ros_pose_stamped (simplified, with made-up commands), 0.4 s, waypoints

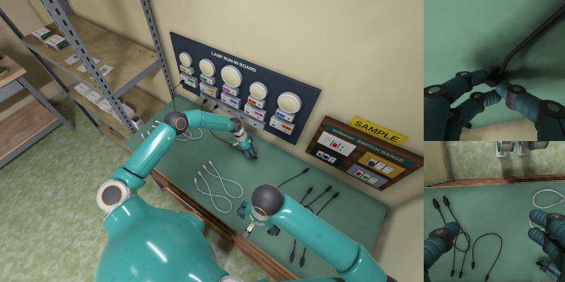R 284 -179 283, 0 0 -100, 0 100 0, 80, tips 0 -49 146, 12 47 146, -12 47 146. L 638 24 26, 13 -46 -88, 82 55 -17, 0, tips 0 10 144, 12 -14 147, -12 1 143. Base. Camera 96 -203 1024, 40 38 -83, 61 -79 -7
right_pose: {position: {x: 0.2837, y: -0.1785, z: 0.2826}, orientation: {x: 0.000, y: 1.000, z: 0.000, w: 0.002}}
right_gripper: {position: 0.0797}
right_thumb: {thumb_x: 0.0000, thumb_y: -0.0493, thumb_z: 0.1458}
right_index: {index_x: 0.0115, index_y: 0.0475, index_z: 0.1464}
right_middle: {middle_x: -0.0115, middle_y: 0.0475, middle_z: 0.1464}
left_pose: {position: {x: 0.6380, y: 0.0239, z: 0.0261}, orientation: {x: 0.439, y: 0.863, z: -0.183, w: 0.168}}
left_gripper: {position: 0.0000}
left_thumb: {thumb_x: 0.0000, thumb_y: 0.0098, thumb_z: 0.1442}
left_index: {index_x: 0.0115, index_y: -0.0144, index_z: 0.1475}
left_middle: {middle_x: -0.0115, middle_y: 0.0012, middle_z: 0.1427}
base: {forward: 0.0000, left: 0.0000, turn_left: 0.000}

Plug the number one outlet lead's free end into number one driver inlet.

right_pose: {position: {x: 0.2841, y: -0.1783, z: 0.2825}, orientation: {x: 0.000, y: 1.000, z: 0.003, w: -0.001}}
right_gripper: {position: 0.0800}
right_thumb: {thumb_x: 0.0000, thumb_y: -0.0494, thumb_z: 0.1458}
right_index: {index_x: 0.0115, index_y: 0.0482, index_z: 0.1464}
right_middle: {middle_x: -0.0115, middle_y: 0.0482, middle_z: 0.1464}
left_pose: {position: {x: 0.6296, y: 0.0250, z: 0.0361}, orientation: {x: 0.439, y: 0.863, z: -0.183, w: 0.168}}
left_thumb: {thumb_x: 0.0000, thumb_y: -0.0072, thumb_z: 0.1352}
left_index: {index_x: 0.0115, index_y: 0.0077, index_z: 0.1375}
left_middle: {middle_x: -0.0115, middle_y: 0.0084, middle_z: 0.1387}
base: {forward: -0.0001, left: 0.0000, turn_left: 0.000}
